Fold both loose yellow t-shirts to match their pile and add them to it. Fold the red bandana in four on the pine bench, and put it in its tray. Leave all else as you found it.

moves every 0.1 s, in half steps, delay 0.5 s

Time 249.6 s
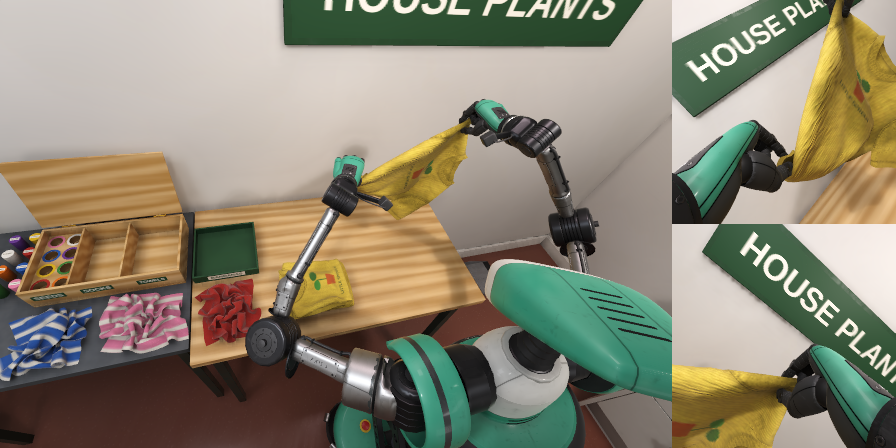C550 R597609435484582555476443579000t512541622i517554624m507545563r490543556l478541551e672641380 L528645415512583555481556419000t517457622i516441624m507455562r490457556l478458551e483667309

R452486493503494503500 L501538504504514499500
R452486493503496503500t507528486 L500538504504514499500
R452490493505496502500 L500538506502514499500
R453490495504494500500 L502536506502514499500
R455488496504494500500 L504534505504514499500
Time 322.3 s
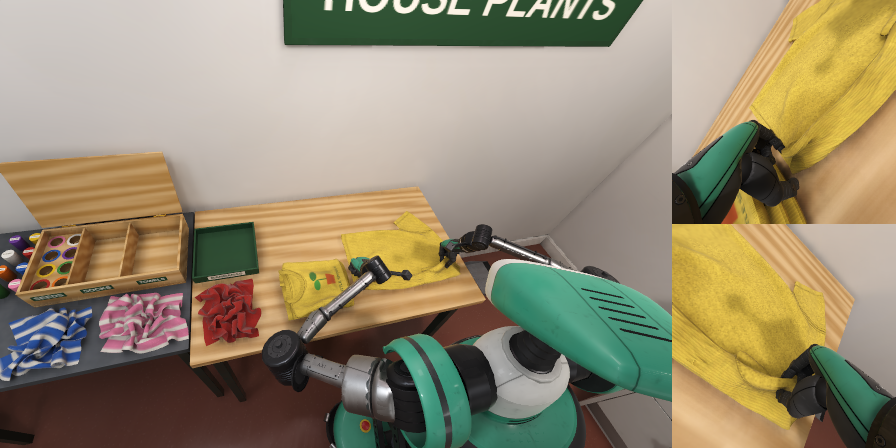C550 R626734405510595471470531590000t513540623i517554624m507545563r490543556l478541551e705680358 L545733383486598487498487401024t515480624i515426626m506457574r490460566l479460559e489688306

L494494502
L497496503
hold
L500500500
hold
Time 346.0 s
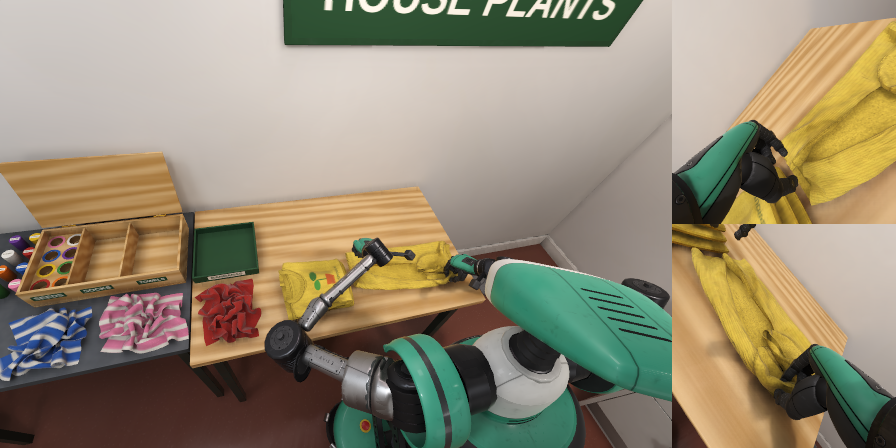C550 R628734392500600500443500582000t516539622i516555624m507544564r490541558l478541552e721669342 L548718394495600495500495400018t515476625i515430625m507457575r490459566l479461560e491686312

R500500500
hold
hold
hold
R500494500497502499500
R499488503497504499500
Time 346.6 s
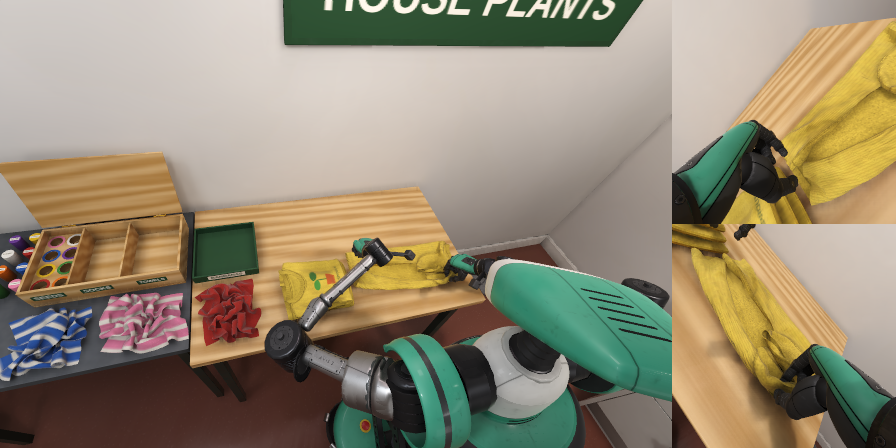C550 R628734392500600500443500582000t516539623i516555624m507545563r490543556l478541551e720669342 L548718393495600495500495400018t515476625i515430625m507457575r490459566l479461560e491686312

R498482505497506499500e496494510
R498480505497506499500 Le498492501
R499478507497506497500
R496478506
R496478506497504497500
R499476507497504499500
R499476507497506499500
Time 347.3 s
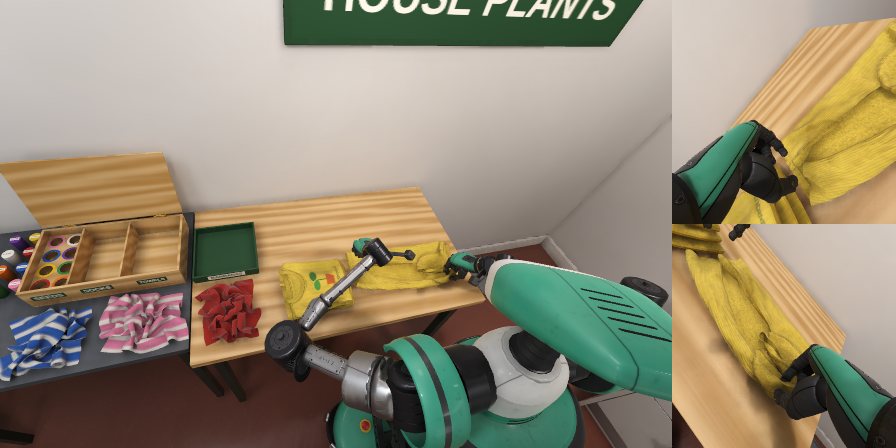C550 R627732393501600499445502584000t516539623i516555624m507545563r490543556l478541551e720669343 L548718393495600495500495400018t515476625i515430625m507457575r490459566l479461560e491686312

R499480507497506499500
R498482505497506497500
R498484505
R499490503499502498500
hold
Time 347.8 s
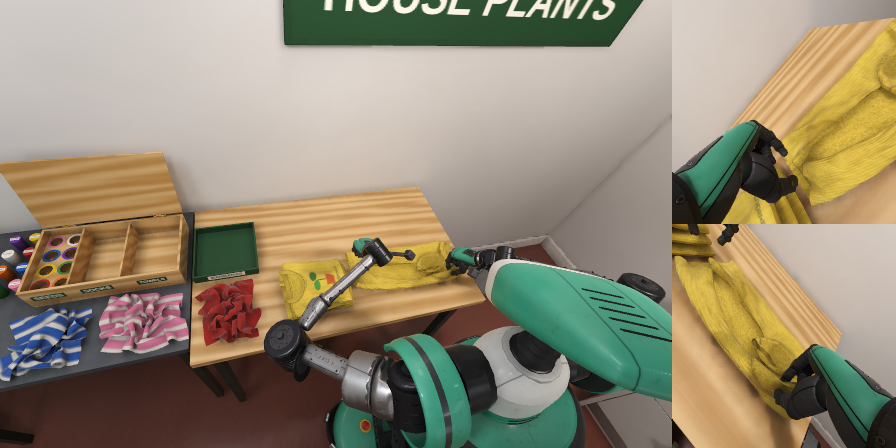C550 R627726394502600496449504586000t516539623i516555624m507545563r490543556l478541551e719668346 L548718394495600495500495400018t515476625i515430625m507457575r490459566l479461560e490685312

hold
hold
hold
hold
R496502512494500496500
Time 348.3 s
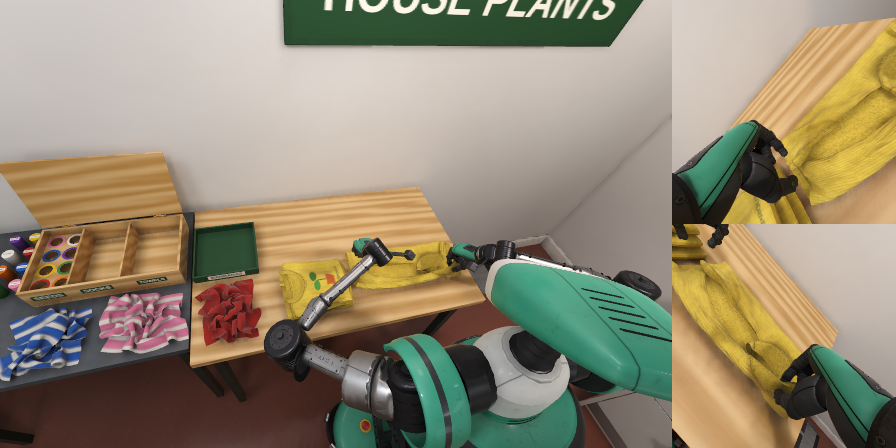C550 R627723396504600494452507587000t516539623i516555624m507545563r490543556l478541551e717669348 L548718394495600495500495400018t515476625i515430625m507457575r490459566l479461560e490685312

R493506525487500494500
R489508532484500493500
R489510530486500491500 L498500501
R490512528486500491500
R490516523486500491500
R492520523486502491500
R494520522486500493500
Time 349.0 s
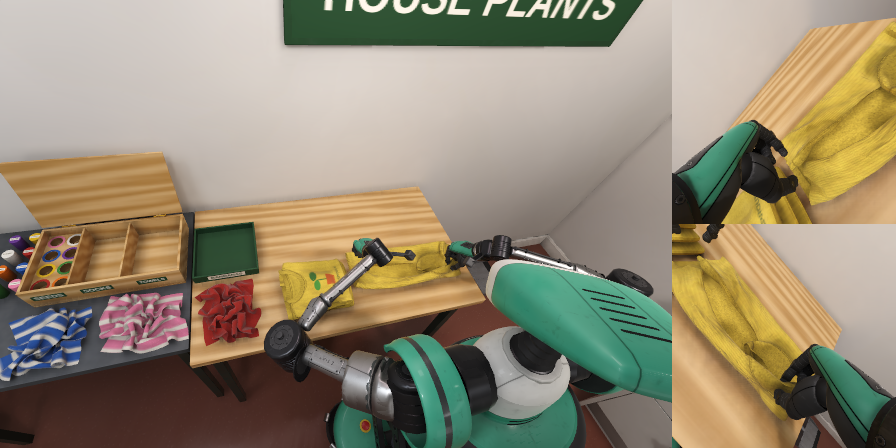C550 R626724398506599489452513587000t516539623i516555624m507545563r490543556l478541551e715670350 L548718393495600495500495400018t515476625i515430625m507457575r490459566l479461560e490685312

R495520519489500494500
R495518515490500496500
R496516512491500495500
R496514510493500494500
R498510505
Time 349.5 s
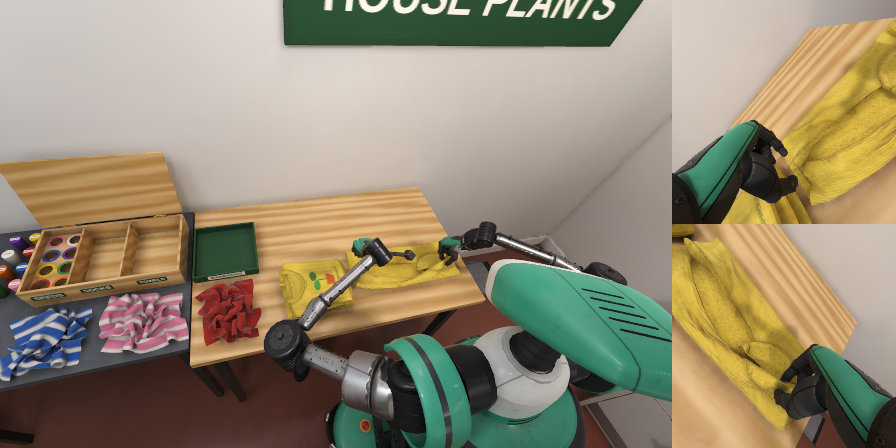C550 R624728404514596475454528584000t516539623i516555624m507545563r490543556l478541551e707676358 L548718393495600495500495400018t515476625i515430625m507457575r490459566l479461560e490685311

R499504503497500499500
hold
hold
hold
R499500503503500501500t500507498i501493498
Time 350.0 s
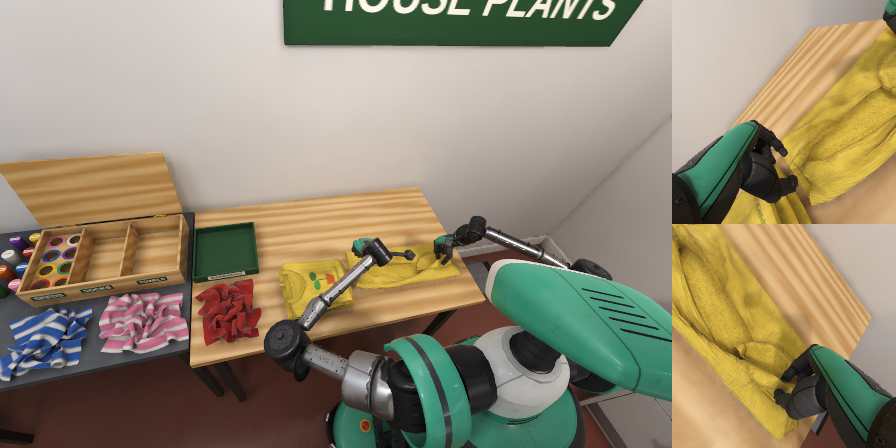C550 R623732408518593468455537581000t516539623i516555624m507545563r490543556l478541551e701678363 L548718394495600495500495400018t515476625i515430625m507457575r490459566l479461560e490685311

R500500506t500506498i501494498
R499500507503500501500t500503499i500498499m500500502r500499502l500499501
R499500507503500501500t500498501i500503501m500500504r500498505l501498506
R498500505503500503500t499488501i498512501m499499510r500496507l501498505
R498500505503500503500t499492501i499508501r500498507
R500498504505500502500t500489501i499510501r500499505l500500502
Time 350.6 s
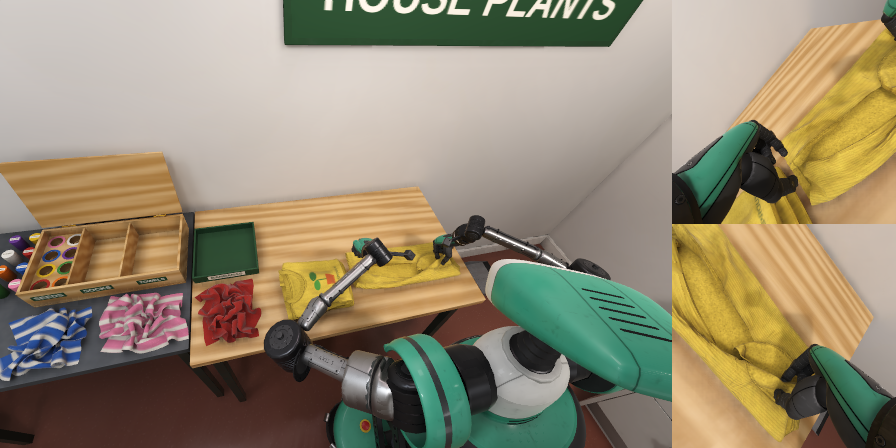C550 R623732408518593467455537581000t516539623i516555624m507545563r490543556l478541551e700679363 L548718394495600495500495400018t515476625i515430625m507457575r490459566l479461560e490685311

R500498504508500503500t500497500i500503500m500500502l500500502
R501498502510500504500t500493500i500507500m500500502r500500502
R499496503509500505500m500500501l500500502
R499496507511500506500
R497494510514500507500
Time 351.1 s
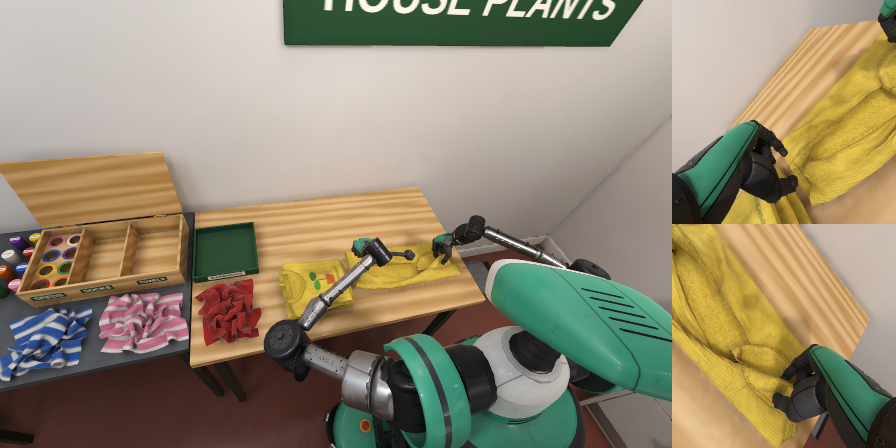C550 R622732410517594470455535582008t515531624i515563625m506544571r490540562l479539556e700679363 L548718394495600495500495400018t515476625i515430625m507457575r490459566l479461560e490685311

R497494514514500507500l501500501
R496490517514500507500
R495488519514500509500
R496484517514498509500
R499478518514492509500
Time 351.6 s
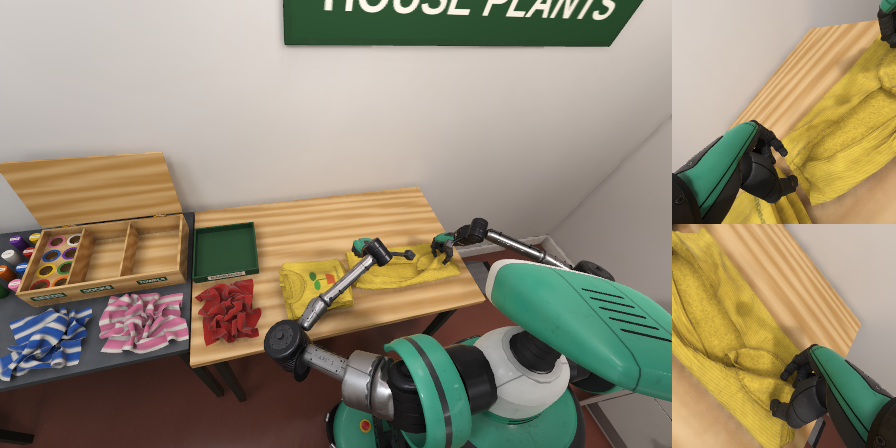C550 R622732411513596477453526584019t515523624i516571625m506544574r490540566l478539559e702679361 L548718393495600495500495400018t515476625i515430625m507457575r490459566l479461560e490685311

R500470517514486507500
R502466516512482508500
R505462517512480508500
R506466519509472505500
R506470519503466501500
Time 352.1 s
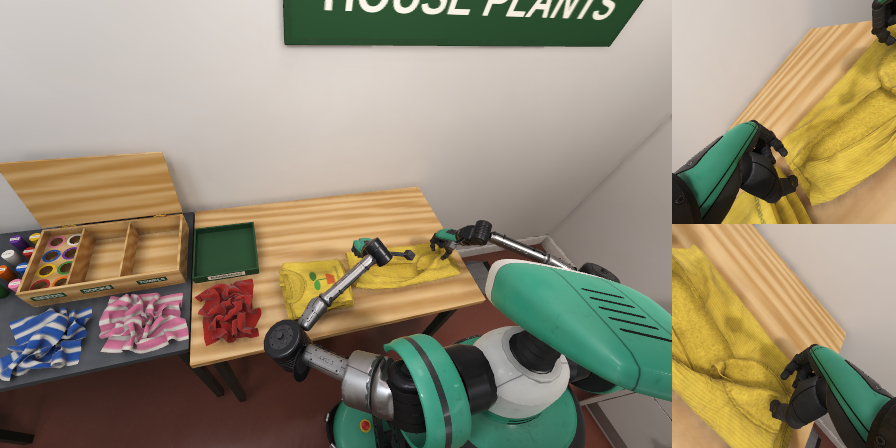C550 R621730416506599489452512587020t515522624i516571625m506544574r490540566l479539559e705678359 L548718394495600495500495400018t515476625i515430625m507457575r490459566l479461560e490685311

R506474521500462500500
R508474520500460500500
R511476522500460500500
R513478521500460500500
R513480521500460500500
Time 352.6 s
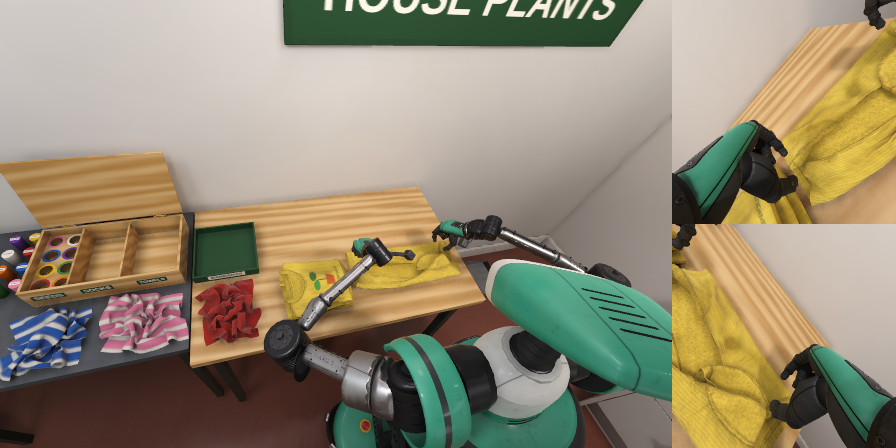C550 R621722421501600500437500578020t515522624i516571625m506544574r490540566l479539559e708675357 L548718393495600495500495400018t515476625i515430625m507457575r490459566l479461560e490685311

R515482522500460500500
R517486521500460500500e482492520
R517488521500464500500e481494518
R512492513502476499500
R504496505
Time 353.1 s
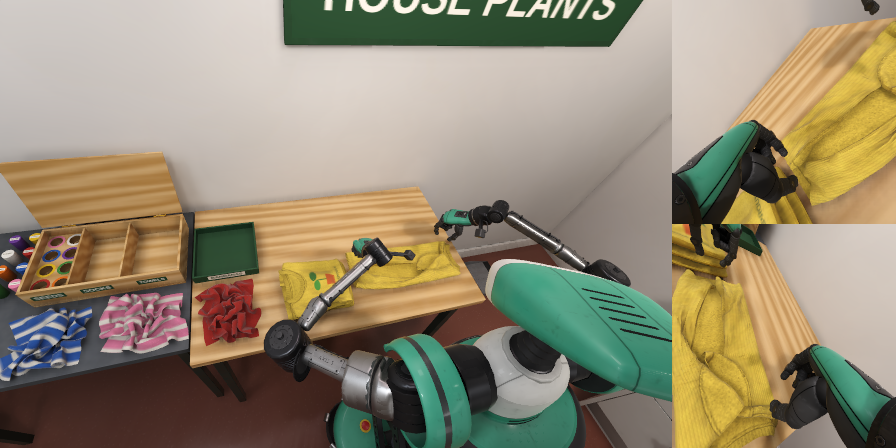C550 R623716426500600500415500552020t515522624i516571625m506544574r490540566l479539559e707673359 L548718394495600495500495400018t515476625i515430625m507457575r490459566l479461560e490685311

hold
hold
hold
B502496500
B507486501
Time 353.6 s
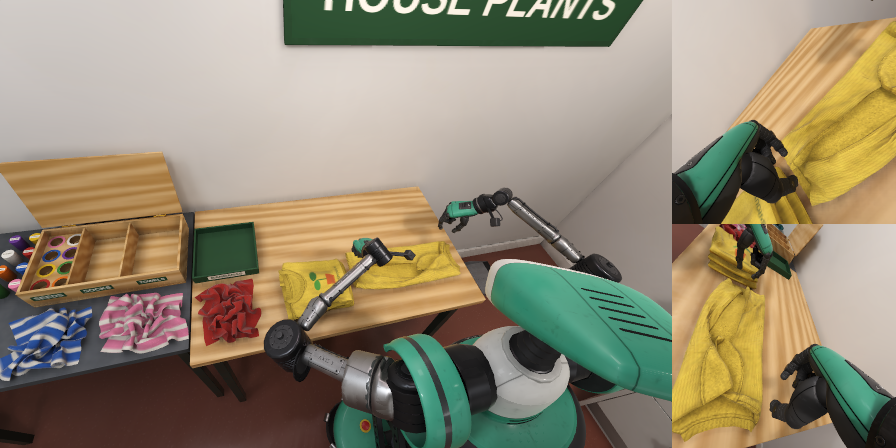C550 R627712431500600500403500524020t515522624i516571625m506544574r490540566l479539559e703672363 L548718394495600495500495400018t515476625i515430625m507457575r490459566l479461560e490685311

B512475501
B513472502
B509481501
hold
hold
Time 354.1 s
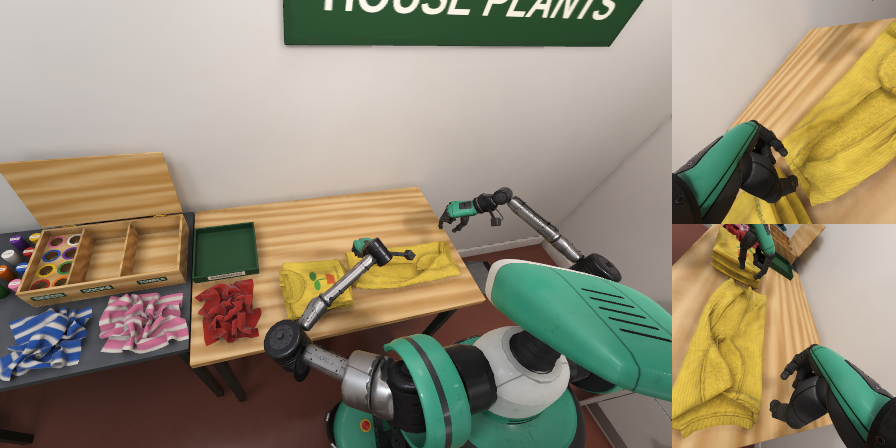C550 R627712431501600501403500523020t515522624i516571625m506544574r490540566l479539559e703672364 L548718394496600495500495400018t515476625i515430625m507457575r490459566l479461560e491685312

hold
L499498496500500500500
hold
hold
L500500500
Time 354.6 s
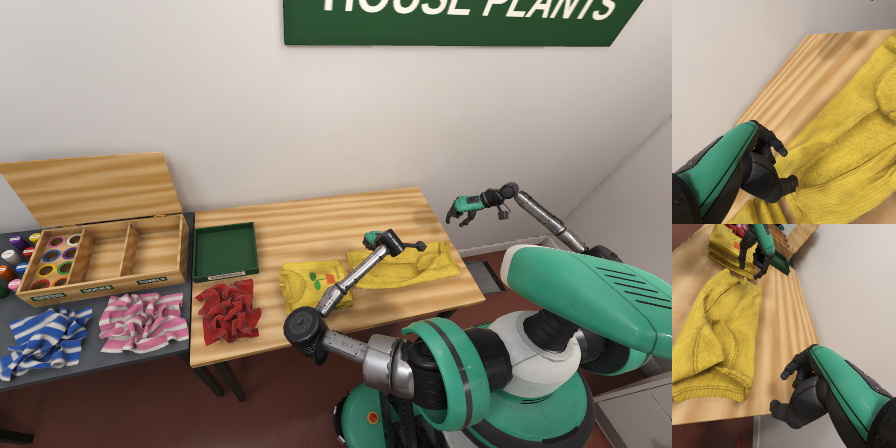C550 R636713439500600500403500523020t515522624i516571625m506544574r490540566l479539559e711673371 L557719401495600495500495400018t515476625i515430625m507457575r490459566l479461560e499685318

hold
hold
hold
R500502500500494500500 L528488500500510500500
R497504497500488500500 L552478496501520497500
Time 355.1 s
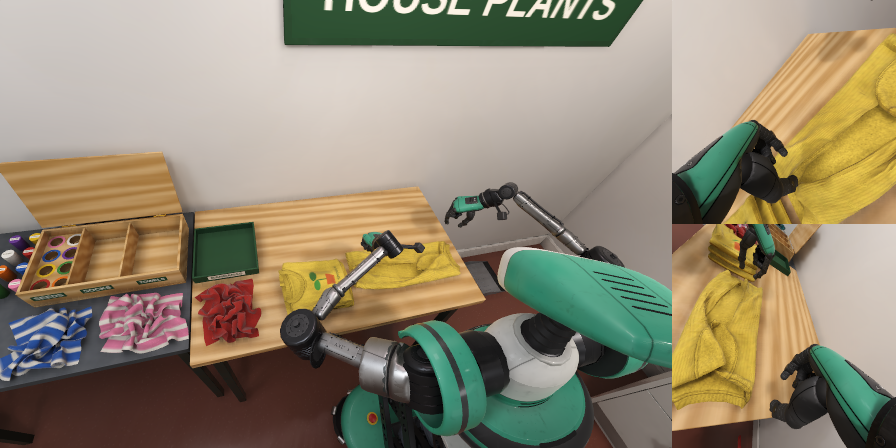C550 R635712439500600500403500523020t515522624i516571625m506544574r490540566l479539559e710672371 L556718400495600495500495400018t515477625i515430625m507457575r490459566l479461560e498685318

R496504495500486500500 L567474495501526497500
R497504497500486500500 L565478495501526497500
R497504497500486500500 L565480495501528497500
R494506496500486500500 L563482496501528497500
R497506497500486500500 L563486496501526497500
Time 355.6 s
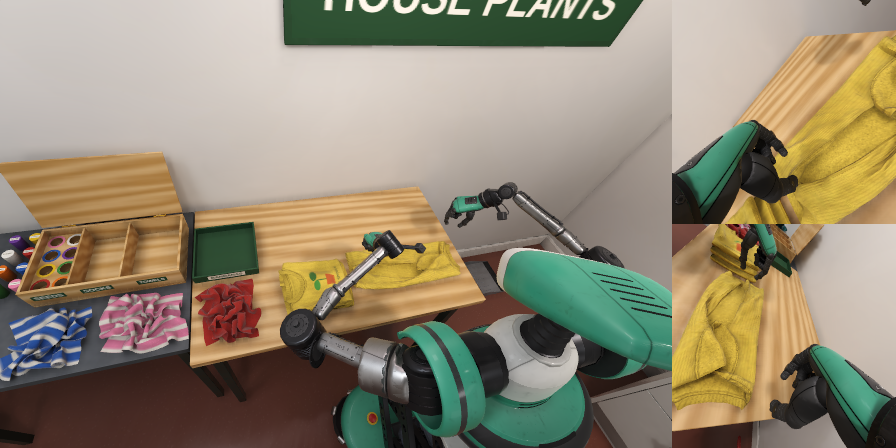C550 R634712438500600500402500520020t515522624i516571625m506544574r490540566l479539559e710673371 L559717400495600495496495400018t515477625i515430625m507457575r490459566l479461560e499685319

R497508497500486500500 L563488496501526497500t500501500i499499500
R496506495500486500500 L562490499503526497500
R496508495500486500500 L562492499502526495500i500499500
R499508496500486500500 L560494500500526496500
R499508496500486500500 L560494500501526497500e525498529
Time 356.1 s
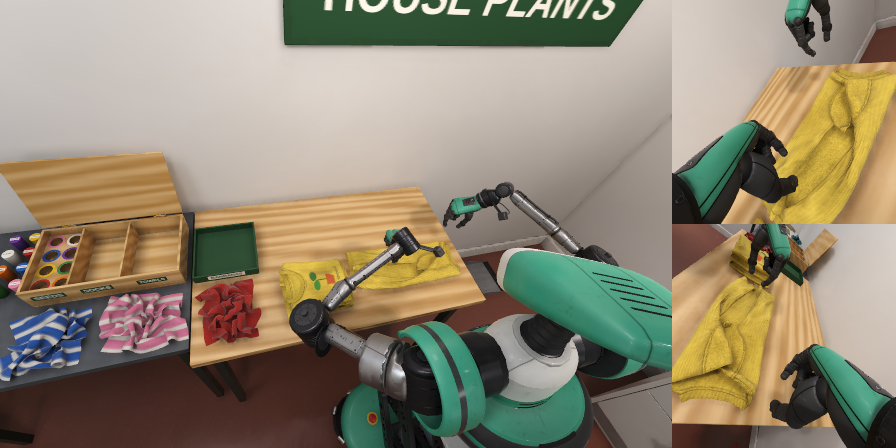C550 R633714437500600500400500508020t515522624i516571625m506544574r490540566l479539559e708674372 L575712399496600497472496404018t515477625i515430625m507457575r490459566l479461560e504686326

R499508496500486500500 L558496500501526497500e526496528
R499508496500488500500 L559498502501526497500
R497508497500492500500 L559500502501524497500
R499510496499496498500 L559504502502522499500
R499510496499496498500 L557508503500522500500
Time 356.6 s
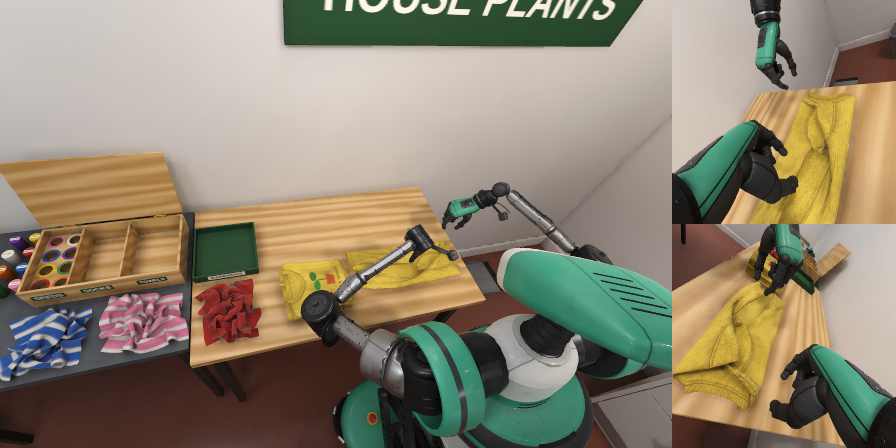C550 R632716436500600501400500495020t515522624i516571625m506544574r490540566l479539559e705675374 L591710398499600499451498413019t515477625i515429625m507457575r490459566l479461560e510687333

R498510494 L557510503500522500500
R498512494 L556512505500520500500
R499512496500498500500 L557516503500520500500
R499512496 L555520504499520498500
R499512496501498502500 L555524504501522497500
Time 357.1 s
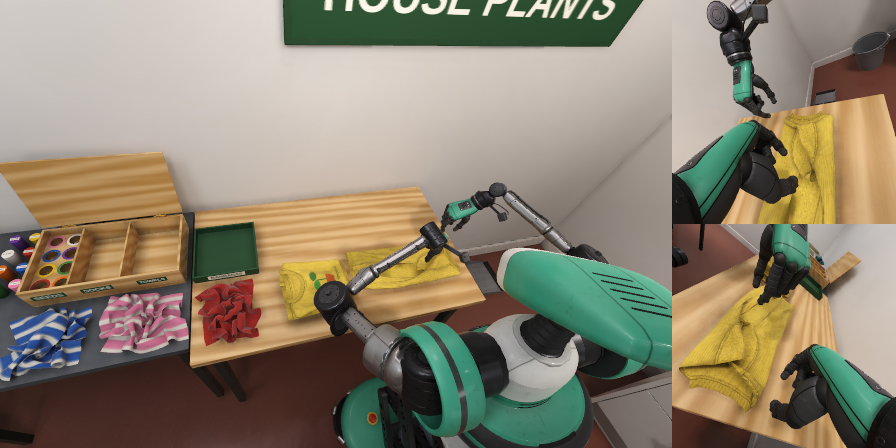C550 R632718435500600500401500488020t515522624i516571625m506544574r490540566l479539559e703676375 L606710399499600500434500425019t515477625i515429625m507457575r490459566l479461560e518687340

R498514494501498502500 L554528506502522499500
R500514496500498500500 L554530506500520500500
R500514496 L554532506500520500500
R500516496500498500500 L554534506500520500500
R498516494 L552536507502522499500
